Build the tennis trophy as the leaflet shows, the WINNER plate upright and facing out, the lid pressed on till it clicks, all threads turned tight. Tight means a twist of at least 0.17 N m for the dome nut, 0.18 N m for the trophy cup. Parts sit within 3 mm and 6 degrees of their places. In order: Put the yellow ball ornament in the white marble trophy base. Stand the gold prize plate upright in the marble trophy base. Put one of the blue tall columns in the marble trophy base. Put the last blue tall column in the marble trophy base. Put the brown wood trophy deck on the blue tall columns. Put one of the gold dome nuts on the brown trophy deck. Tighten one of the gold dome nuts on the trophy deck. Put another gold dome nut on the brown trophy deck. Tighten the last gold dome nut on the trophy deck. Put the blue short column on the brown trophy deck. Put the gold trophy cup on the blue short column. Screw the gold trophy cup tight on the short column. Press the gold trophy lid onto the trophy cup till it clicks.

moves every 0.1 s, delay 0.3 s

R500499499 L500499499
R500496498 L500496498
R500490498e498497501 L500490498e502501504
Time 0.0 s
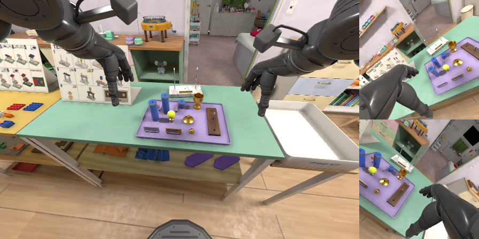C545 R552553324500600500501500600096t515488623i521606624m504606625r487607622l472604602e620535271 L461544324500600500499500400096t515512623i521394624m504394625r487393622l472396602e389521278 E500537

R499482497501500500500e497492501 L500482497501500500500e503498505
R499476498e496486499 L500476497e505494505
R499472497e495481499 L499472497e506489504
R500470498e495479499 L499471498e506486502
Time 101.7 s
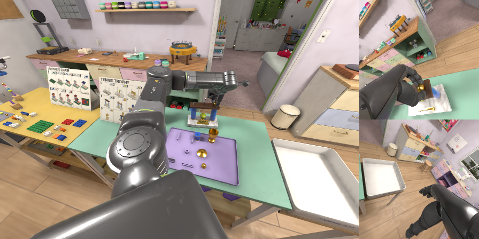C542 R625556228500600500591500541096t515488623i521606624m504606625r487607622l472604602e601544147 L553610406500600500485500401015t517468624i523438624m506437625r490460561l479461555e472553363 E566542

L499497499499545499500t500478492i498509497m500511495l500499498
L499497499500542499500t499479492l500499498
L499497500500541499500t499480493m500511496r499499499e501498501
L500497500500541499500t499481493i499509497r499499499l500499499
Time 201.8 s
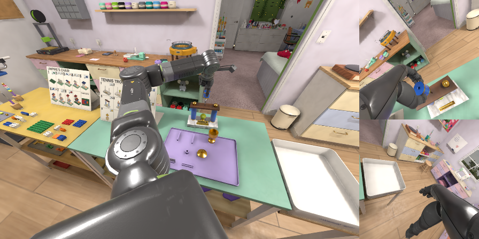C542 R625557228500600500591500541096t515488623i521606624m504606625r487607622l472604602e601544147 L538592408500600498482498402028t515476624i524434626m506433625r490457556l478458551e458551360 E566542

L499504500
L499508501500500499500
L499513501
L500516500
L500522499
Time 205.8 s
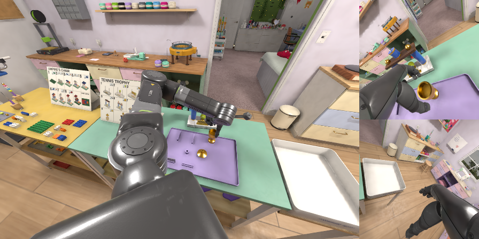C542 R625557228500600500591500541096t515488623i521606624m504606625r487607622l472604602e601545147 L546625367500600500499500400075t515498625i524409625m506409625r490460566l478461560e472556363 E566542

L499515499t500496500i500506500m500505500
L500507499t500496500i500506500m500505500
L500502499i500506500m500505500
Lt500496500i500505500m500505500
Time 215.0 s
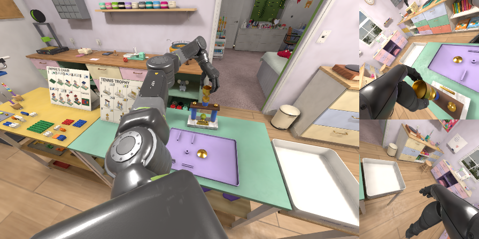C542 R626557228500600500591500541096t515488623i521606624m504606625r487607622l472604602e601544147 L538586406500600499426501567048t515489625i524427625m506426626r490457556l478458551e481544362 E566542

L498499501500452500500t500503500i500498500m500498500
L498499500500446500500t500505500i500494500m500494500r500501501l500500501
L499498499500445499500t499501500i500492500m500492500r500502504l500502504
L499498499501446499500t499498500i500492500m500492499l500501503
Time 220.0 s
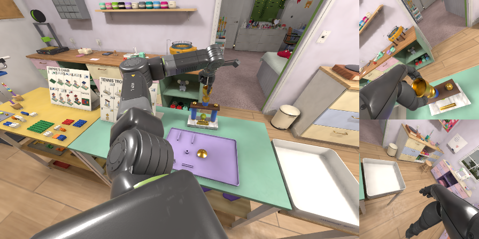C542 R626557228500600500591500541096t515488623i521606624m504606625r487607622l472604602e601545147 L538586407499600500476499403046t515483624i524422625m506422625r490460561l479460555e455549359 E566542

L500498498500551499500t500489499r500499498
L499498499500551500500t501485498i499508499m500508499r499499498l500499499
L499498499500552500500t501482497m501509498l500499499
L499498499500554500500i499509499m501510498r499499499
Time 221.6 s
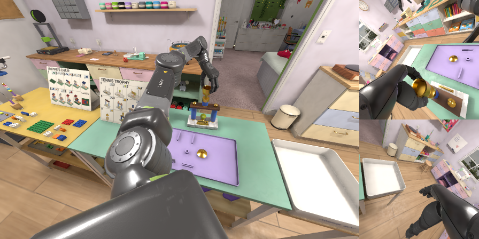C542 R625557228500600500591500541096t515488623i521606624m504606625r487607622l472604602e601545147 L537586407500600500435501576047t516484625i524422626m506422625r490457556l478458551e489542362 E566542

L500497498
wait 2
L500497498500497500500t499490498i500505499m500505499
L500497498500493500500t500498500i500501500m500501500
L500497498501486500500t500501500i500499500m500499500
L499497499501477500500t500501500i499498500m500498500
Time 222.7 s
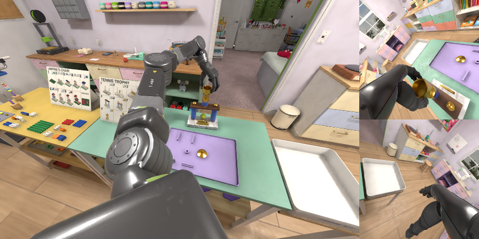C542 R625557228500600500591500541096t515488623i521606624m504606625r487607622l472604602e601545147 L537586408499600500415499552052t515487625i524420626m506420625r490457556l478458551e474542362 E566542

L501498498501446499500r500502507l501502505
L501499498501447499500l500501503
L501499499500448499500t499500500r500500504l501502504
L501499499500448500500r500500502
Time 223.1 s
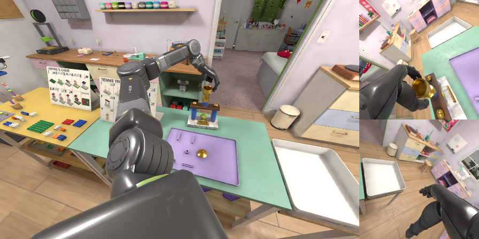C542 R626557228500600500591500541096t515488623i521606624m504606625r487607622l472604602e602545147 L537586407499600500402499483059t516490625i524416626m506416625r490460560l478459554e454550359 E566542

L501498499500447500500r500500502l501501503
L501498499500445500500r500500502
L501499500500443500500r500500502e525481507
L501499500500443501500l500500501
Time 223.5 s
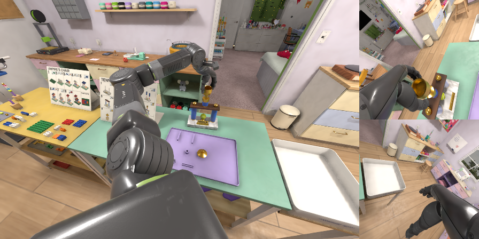C542 R626557228500600500591500541096t515488623i521606624m504606625r487607622l472604602e601545147 L537586407500600500436499423059t515490625i524416626m506416625r490460564l479461558e451552358 E566542

L501499500500442501500e543470508
L501500500500443501500
L500498500500442501500
L500499499500443502500e557481501
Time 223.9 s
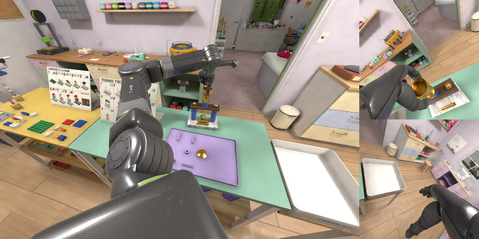C542 R626557228500600500591500541096t515488623i521606624m504606625r487607622l472604602e601545147 L538587407501600499506499400059t515490625i524416626m506416625r490460566l479461559e463545361 E566542

L499499499499442502500
L499499499499442501500e556491495
L499499498500443500500e555493493
L499499498500445501500e558490488
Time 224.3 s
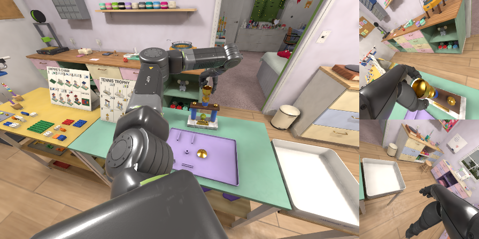C542 R625557228500600500591500541096t515488623i521606624m504606625r487607622l472604602e601545148 L538586408500600500573500432059t515490625i524416626m506416625r490460566l479461560e483536362 E566542

L499497498500455501500e550489485
L500496499501474500500
hold
hold
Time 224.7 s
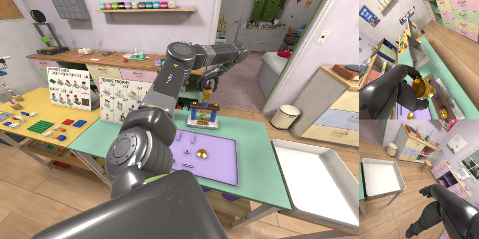C542 R625557228500600500591500541096t515488623i521606624m504606625r487607622l472604602e601545147 L537587408500600499600500498059t515490625i524416626m506416625r490460566l479461560e503533357 E566542

hold
hold
hold
L500499499
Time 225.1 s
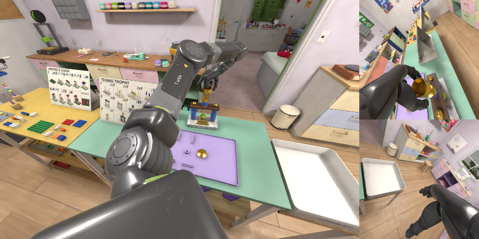C542 R625557228500600500591500541096t515488623i521606624m504606625r487607622l472604602e601545147 L537586408500600500600500506059t515490625i524416626m506416625r490460566l479461560e506533356 E566542

L500499499
hold
hold
L499499499500503500500t500496500i500505500m500505500
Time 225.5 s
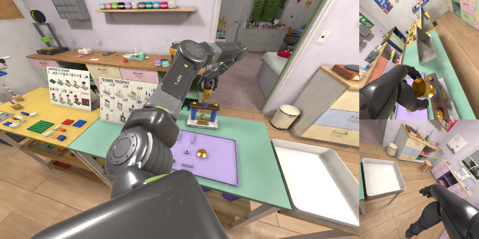C542 R625557228500600500591500541096t515488623i521606624m504606625r487607622l472604602e601545147 L538586408500600500600500506059t515490625i524416626m506416625r490460566l479461560e506533356 E566542

L499499498500507500500
L499499498500514500500t500496500m500505500
L499499498500523500500t500496500i500499500m500499500
L499499499500537500500t500496500i500499500
L499499499500548500500e453499509
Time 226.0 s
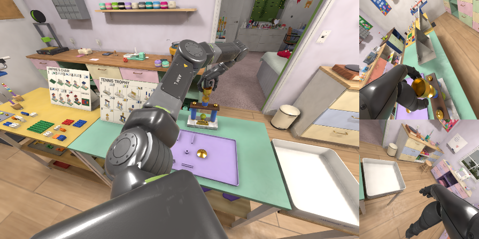C542 R625557228500600500591500541096t515488623i521606624m504606625r487607622l472604602e601545147 L537586408500600500600500500053t515487625i524419626m506419626r490460566l479461560e503532357 E566542

L499499498500555500500t501487498i500507499m500508498r500500499l500500499
L499498498500556500500t502473493i499515498m500516496r500500497l501500497e443521509
L499498497500557500500t503462487i498521496m500521494
L499498498500556499500t502466489i498518497m500519495r500500497
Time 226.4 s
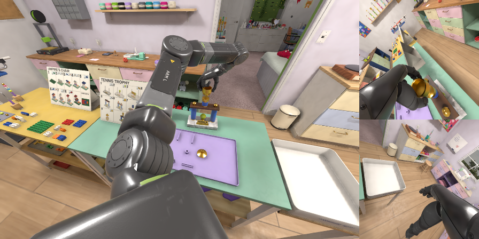C542 R625557228500600500591500541096t515488623i521606624m504606625r487607622l472604602e601545147 L537587408500600500581500442049t516484625i524420625m506419625r490460566l479461559e487531360 E566542

L499498498500557499500t501468491r500500497l501500497
L498498499500556500500t500472492i499515497m500516496
L498498499500556500500t499477494i499512498m500513497r500500497
L499498499500556500500t498483496i499509499m500510498r500500497l500500498
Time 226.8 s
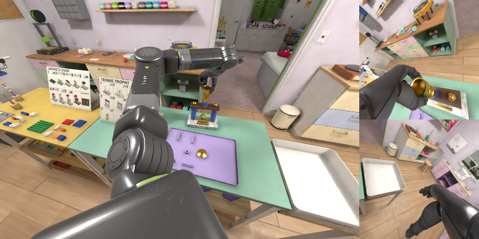C542 R625557228500600500591500541096t515488623i521606624m504606625r487607622l472604602e601545147 L538587407500600500527500404046t517482624i523422625m506421625r490460563l479461557e466541361 E566542

L499498499500556499500t498487498i499506500m500508499l500500498
L499498499499555499500t498490499i500505500m500506500r500499497l500499498
L498498499499553499500
L499498500499552499500t499488498m500507499
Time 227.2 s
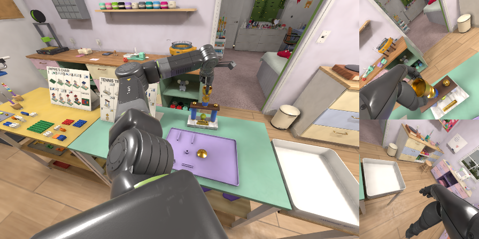C542 R625557228500600500591500541096t515488623i521606624m504606625r487607622l472604602e601545147 L537587407499600500454500411047t516483624i524422625m506421625r490460559l479461554e452551358 E566542

L499498500499552499500r499499499l500499499
L499498500499551500500t500487498i499506499m500508498
L499498500500552500500t500486497i499507499
L500498500499554500500t500484497m500509498r500499499l500499499
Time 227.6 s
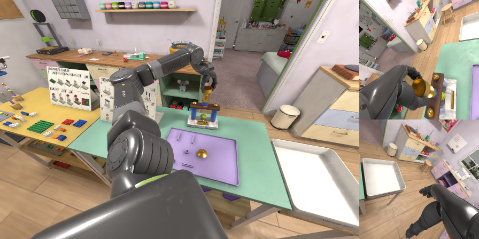C542 R626557228500600500591500541096t515488623i521606624m504606625r487607622l472604602e601545147 L537586407499600500407499464047t516483625i524422626m506421626r490459557l479460552e452551358 E566542

L500498500499553500500t499483497i499508499m500510498
L501498500499548500500t499483497i499509499r500499499
L501498500499543500500t499482497m500511498
L501498499499530500500
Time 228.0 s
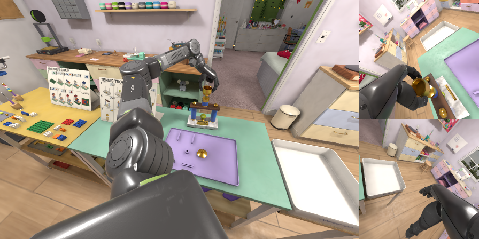C542 R626557228500600500591500541096t515488623i521606624m504606625r487607622l472604602e601545147 L537587408499600501406499534047t516483624i524421625m506420626r490458556l478459551e468544362 E566542

L501498498499515500500t499483497r500499500
hold
Lt499484497i499508499m500509498
hold
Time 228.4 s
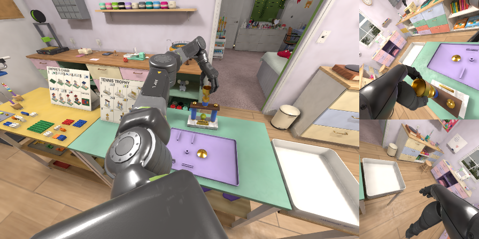C542 R625557228500600500591500541096t515488623i521606624m504606625r487607622l472604602e601545147 L537587408501600500434500575047t516483625i524422625m506421626r490458556l478458551e487543362 E566542

Lt499490499i499505500m500506499
L501498499500496500500t500498500i500501500m500502500
L501498499500491500500t500501500i500499500m500499500e486494501
L501498499500483500500t500501500i500498500m500498500
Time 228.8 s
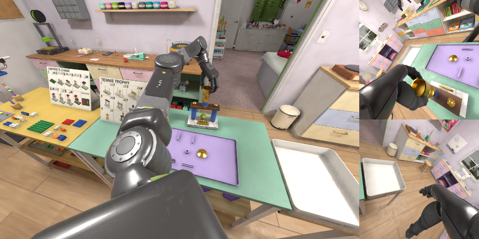C542 R625557228500600500591500541096t515488623i521606624m504606625r487607622l472604602e601545148 L537587408501600500435500576047t516483625i524422625m506421626r490457556l478458550e488543362 E566542

L500498499500474500500t499501500i500498500m500498500
L499498498500461500500t500502500i500498500m500498500
L499498498500451500500t500505500i500496500m500496500r500501502l500501501
L500497497500447499500m500498500r500502505l500501503
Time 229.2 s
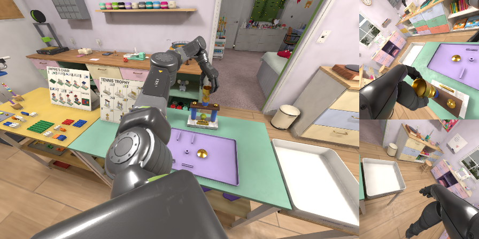C542 R625557228500600500591500541096t515488623i521606624m504606625r487607622l472604602e601545148 L537586408500600501424500565051t516485625i524420626m506419626r490457556l478458550e478541362 E566542

L501497497500446499500t499503500i499498500r500501504l501502506
L501497497500447499500i499500500r500503504l500500504
L501498498500449499500r500502504l500501503
L501499499500449499500l500500502
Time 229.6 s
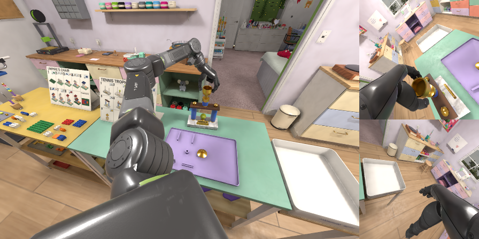C542 R626556228500600500591500541096t515488623i521606624m504606625r487607622l472604602e601545147 L537586408499600500400499507059t516490625i524416626m506416626r490458559l478460552e457548359 E566542

L501499499500448500500
L501499499500446500500r500500502l501500502
L501499499500444500500
L502499499500442500500l500500502e527481507
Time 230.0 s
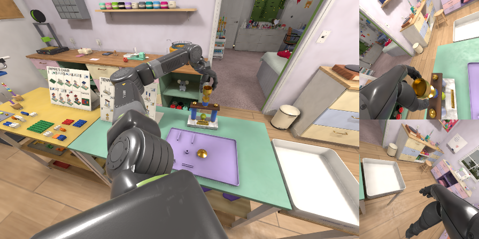C542 R626557228500600500591500541096t515488623i521606624m504606625r487607622l472604602e601545147 L537586407500600500418500442059t515490625i524416626m506416626r490461563l478461557e450553357 E566542

L502499500500441501500r500499501
L501498500500441501500e547471509
L500500500500441502500
L500498500500441501500
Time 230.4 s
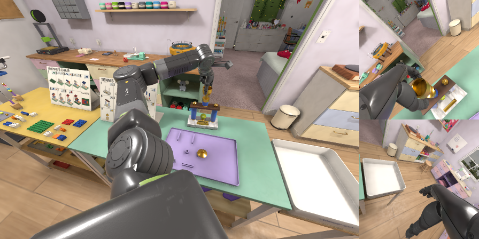C542 R626557228500600500591500541096t515488623i521606624m504606625r487607622l472604602e601545147 L538586407501600499480500402059t515490625i524416626m506416626r490461565l479461559e459547360 E566542

L500499499500441501500e556480500
L500499499499441501500
L499498499499442501500
L499499498499444501500e555493491
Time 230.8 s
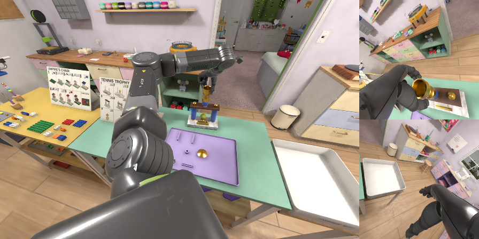C542 R625557228500600500591500541096t515488623i521606624m504606625r487607622l472604602e601545148 L538586408501600500555499416059t515490625i524416626m506416626r490460566l478460559e478538362 E566542

L499500498499449501500e554489487
L499498499500454501500e555488483
L499496499501469500500
hold
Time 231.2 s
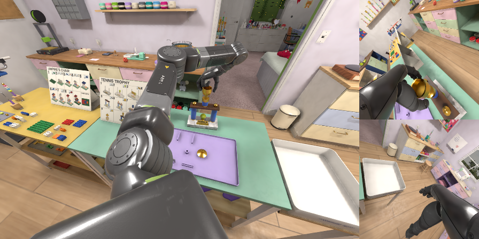C542 R625557228500600500591500541096t515488623i521606624m504606625r487607622l472604602e601545147 L537587408500600499598500479059t515490625i524416626m506416626r490460566l478460559e500534359 E566542

L499498498e505498498
hold
hold
L500498499500500500500
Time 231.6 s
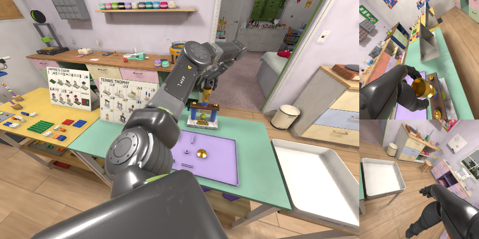C542 R625557228500600500591500541096t515488623i521606624m504606625r487607622l472604602e601545147 L537586408500600500599500514059t515490625i524416626m506416626r490460566l478460559e508533356 E566542

hold
L499499499
hold
Lm500502500
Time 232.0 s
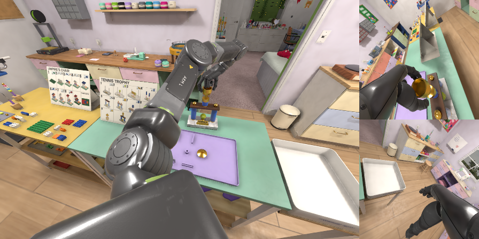C542 R625557228500600500591500541096t515488623i521606624m504606625r487607622l472604602e601545147 L538586408500600500599500514059t515490625i524416626m506416626r490460566l478460559e509533355 E566542

L499498498500502500500t500496500i500504500m500505500
L499499498500506500500m500505500
L499499498500513500500i500504500m500506500e484498505
L499499498500521500500t499496500i500505500m500500499
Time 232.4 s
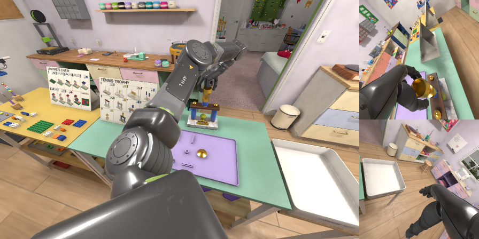C542 R625557228500600500591500541096t515488623i521606624m504606625r487607622l472604602e601545147 L537586408500600500599500513057t515490625i523417626m506418626r490460566l478460559e509532355 E566542

L499499499500534500500t499496500e465496509
L500499499500547500500i500501500
L500499498500555499500t501489498i500505499m500507499r500500499
L500499497500557499500t502475494i499513497m500515497r500500497l501500498e442512509
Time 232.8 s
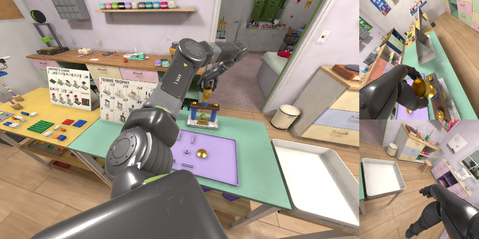C542 R625557228500600500591500541096t515488623i521606624m504606625r487607622l472604602e601545148 L537586408500600500600500493050t515486625i524421626m506420625r490460566l478460559e500531358 E566542

L499499497500558500500t503463489i498520496m499521495
L499498498500558500500t502467490i498518496m499518495r500500497l501500497e444531505
L499498498500558500500t501469492r500500497
L499498498500558499500t500473493i499515497m500516496l501500498
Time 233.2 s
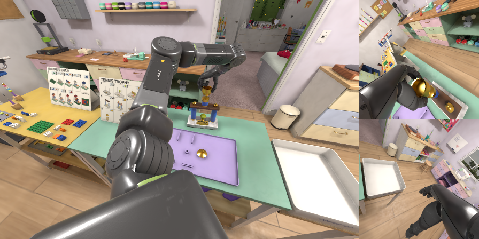C542 R625557228500600500591500541096t515488623i521606624m504606625r487607622l472604602e601545148 L537587408500600499570500428047t516483624i524422625m506421625r490460564l479460558e479534361 E566542

L499498498500558499500t500478495i499512498m501513497r500500497l500500498
L499498498500557499500t499482497i500510499m501511498l500500498
L499498498500556499500t499486497i500508499m500509498r500500497l500500498
L499498498500555499500t499488498i500507499m500508498l500499498
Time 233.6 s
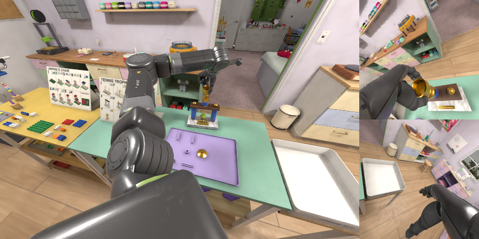C542 R625557228500600500591500541096t515488623i521606624m504606625r487607622l472604602e601545147 L537587407499600499499499400046t516483624i523423625m505422625r490460561l479460556e459546360 E566542

L499498498500553499500t499490499i499506500m500507499r500499498l500499498
L499498499500551499500t499489498i499507499m500508498l500499498
L499498499499550500500t499484497i499509499m500510498
L499498499499550500500t500483497i499510499m500511498r499499499l500499499
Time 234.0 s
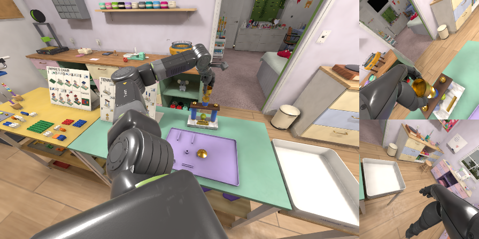C542 R626557228500600500591500541096t515488623i521606624m504606625r487607622l472604602e601545147 L537587407499600500430500428047t516484624i524422625m506421625r491460558l479460553e450553357 E566542

L499498499499551500500t500481497l500499499
L499498499499552500500r499499499e540477510
L499498500499553500500t500483497i499510498r500498499
L499498500499550500500t500484497
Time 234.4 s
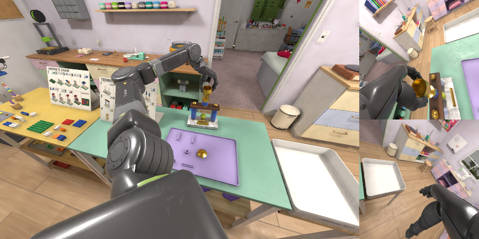C542 R626557228500600500591500541096t515488623i521606624m504606625r487607622l472604602e601545147 L537587407499600501401500488047t516484624i524422626m506421625r490459557l478459551e455549359 E566542

L500498500499546500500t500486497
L500498499499539500500t499486498i499509499
L500498498499525500500
Lt499485498i499509499
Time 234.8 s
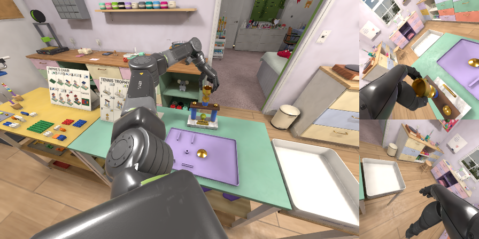C542 R625557228500600500591500541096t515488623i521606624m504606625r487607622l472604602e601545147 L537586408500600501415500553047t516483624i524422625m507421626r490457556l478458551e476542362 E566542

L499498498500502501500t499484497
Lm500510497
hold
L499498499500498501500t500492499i499504500m500505499
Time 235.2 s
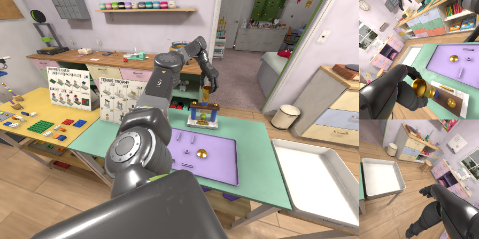C542 R625557228500600500591500541096t515488623i521606624m504606625r487607622l472604602e601545147 L537586408501600500435501576047t516484624i524423626m507422626r490457556l478458551e488542362 E566542

L499498499500495501500t500501500i500501500m500500501
L499498499500489500500i500499500m500499500
L499498499500482500500t500502500i500499500m500499500
L499498499500470500500t500502500i500498500m500498500e452500499
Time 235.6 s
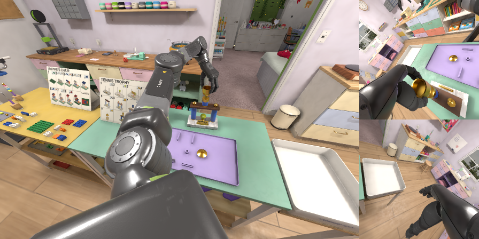C542 R625557228500600500591500541096t515488623i521606624m504606625r487607622l472604602e601545148 L537586408500600500434500575048t515484624i524422626m507421626r490457556l478458551e487542362 E566542

L499498498500457500500t500503500i500497500m500498500
L499499497499448500500t500504500i499496500m500497500r500502504l500501503
L499498497500446499500r500501503
L501498498500446499500m499499499r500502507l501502506
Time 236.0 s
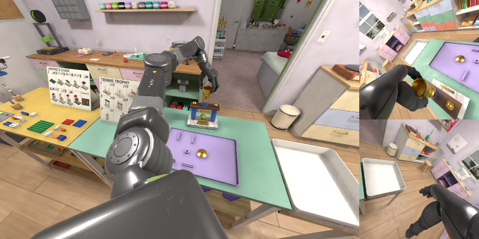C542 R625557228500600500591500541096t515488623i521606624m504606625r487607622l472604602e601545147 L537586408499600501415499553053t515486624i525419626m507418626r490457556l478458551e470543362 E566542

L502497498501448499500i500500499r500500504l500501503
L502498498500449499500i500501500r500500504l500500503
L501498498500449499500r500500502l500500502
L501499499500448500500r500500502
